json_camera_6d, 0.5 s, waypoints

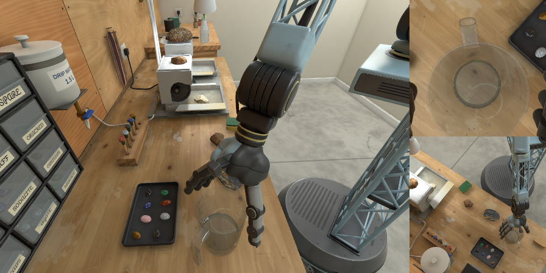R 44 162 454, -24 88 40, -67 -45 59, 152, tips 0 -91 177, 30 91 178, 0 91 178, -30 90 178. Camera 530, -2 -78 -63
{"arm": {"position": [0.044, 0.162, 0.454], "rotation": [-0.704, 0.124, -0.699, -0.667, -0.452, 0.592], "gripper": 0.152, "thumb": [0.000, -0.091, 0.177], "index": [0.030, 0.091, 0.178], "middle": [0.000, 0.091, 0.178], "ring": [-0.030, 0.090, 0.178]}}

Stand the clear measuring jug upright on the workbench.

{"arm": {"position": [0.054, 0.087, 0.407], "rotation": [-0.705, 0.127, -0.698, -0.668, -0.451, 0.592], "gripper": 0.152, "thumb": [0.000, -0.092, 0.176], "index": [0.030, 0.091, 0.178], "middle": [0.000, 0.090, 0.178], "ring": [-0.030, 0.091, 0.178]}}
